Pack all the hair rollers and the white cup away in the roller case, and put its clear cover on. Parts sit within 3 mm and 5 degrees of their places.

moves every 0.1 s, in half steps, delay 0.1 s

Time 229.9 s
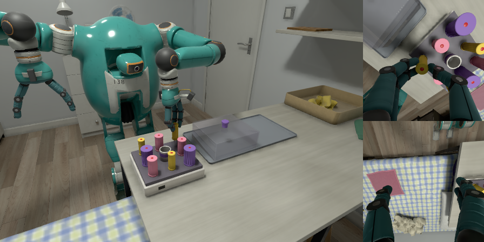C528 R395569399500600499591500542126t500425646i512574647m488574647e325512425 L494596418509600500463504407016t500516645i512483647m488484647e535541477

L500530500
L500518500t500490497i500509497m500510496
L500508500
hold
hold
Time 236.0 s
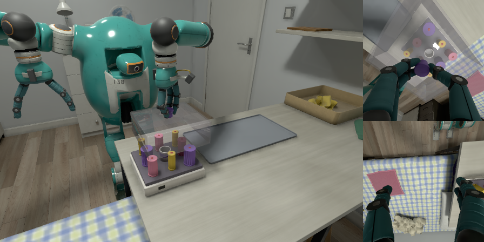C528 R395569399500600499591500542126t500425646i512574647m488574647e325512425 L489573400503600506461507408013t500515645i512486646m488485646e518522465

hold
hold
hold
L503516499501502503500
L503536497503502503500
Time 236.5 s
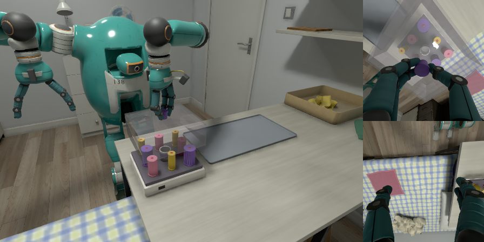C528 R395569399500600499591500542126t500425646i512574647m488574647e325512425 L486573398503600506461506408013t500515645i512486646m488485646e514522463

L503554499
L501558498
L500556500
L500548500
L500532500
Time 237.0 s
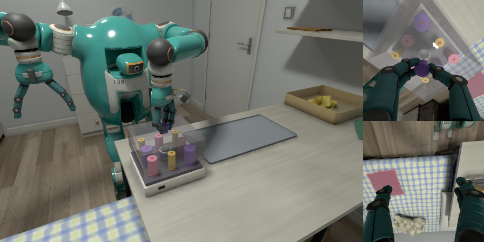C528 R395569399500600499591500542126t500425646i512574647m488574647e325512425 L487587398501600507460507409013t500515645i512486646m488485646e514530463

L500520500
L500514500
L499516502
L500516500
L500520500
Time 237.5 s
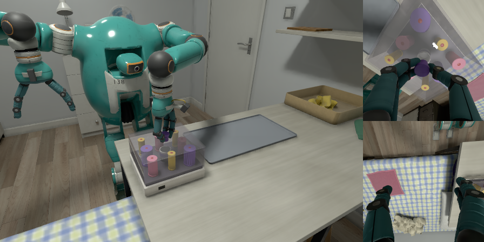C528 R395569399500600499591500542126t500425646i512574647m488574647e325512425 L487593398501600507460507409013t500515645i512486646m488485646e514533463

L500528500
L500530500
L502522501
hold
hold
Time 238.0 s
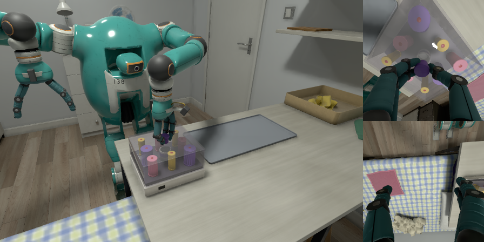C528 R395569399500600499591500542126t500425646i512574647m488574647e325512425 L486595397501600506460506409013t500515644i512486645m488485646e514534463

hold
L502510501
L502500501
L502498501
L500496500
hold
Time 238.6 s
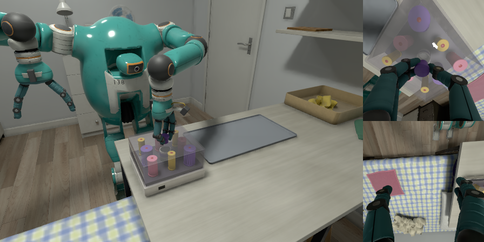C528 R395569399500600500591500542126t500425646i512574647m488574647e325513425 L486595397501600507460507409013t500515645i512486646m488484646e514534463

L500496500
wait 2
L502500501t500483493i500512496m500514495
L502504501t500494498i500504499m500505499
Lt500501500i500499500m500499500
Lt500502500i500498500m500498500
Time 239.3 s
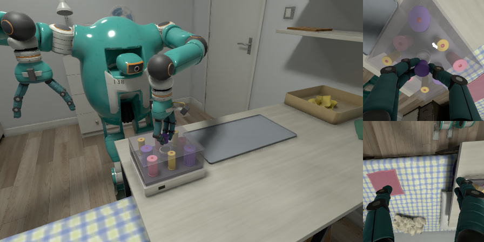C528 R395569399500600499591500542126t500425646i512574647m488574647e325512425 L486595397501600507460507409014t500516645i512485646m488484647e514534463

L500502500t500503500i500497500m500497500
L500496500t500504500i500496500m500496500
L499480502t500513500i500487500m500488499
L499460502t500516500i500484500m500484499
L502440505m500488500
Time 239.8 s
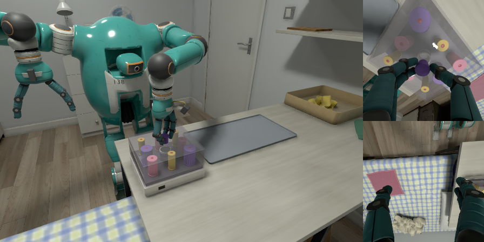C528 R395569399500600499591500542126t500425646i512574647m488574647e325512425 L487593398501600507460507409027t500523645i512479646m488478647e514533463

L509428516
L523432536i500497500
L537444556
L545456570i500499500
L546468572
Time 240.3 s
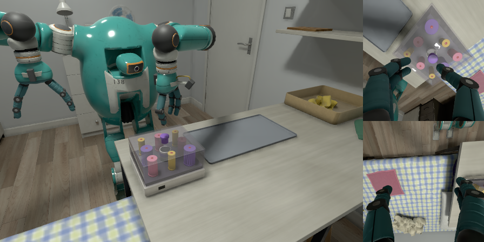C528 R395569399500600499591500542126t500425646i512574647m488574647e325512425 L491576405501600506460506409052t500535645i512466646m488466647e524524468

L536476558
L525484541
L512492519
L504498506
hold
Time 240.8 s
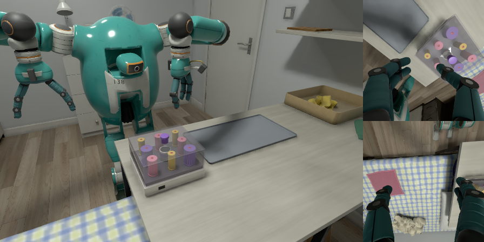C528 R395569399500600499591500542126t500425646i512574647m488574647e325512425 L500570419501600507460507409052t500535645i512466646m488466647e537522478

hold
hold
hold
hold
hold
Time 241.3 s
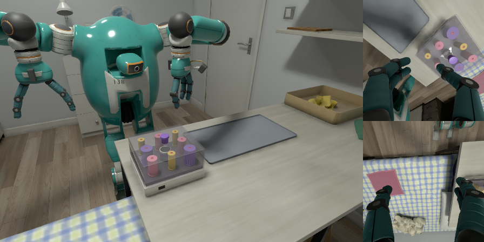C528 R395569399500600499591500542126t500425646i512574647m488574647e325512425 L500570419501600507460507409052t500535645i512466646m488466647e537522478

hold
hold
hold
hold
hold
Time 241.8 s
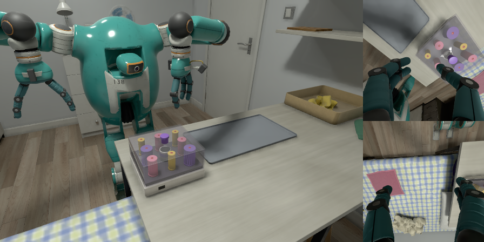C528 R395569399500600499591500542126t500425646i512574647m488574647e325512425 L500570419501600507460507409052t500535645i512466646m488466647e537522478

done
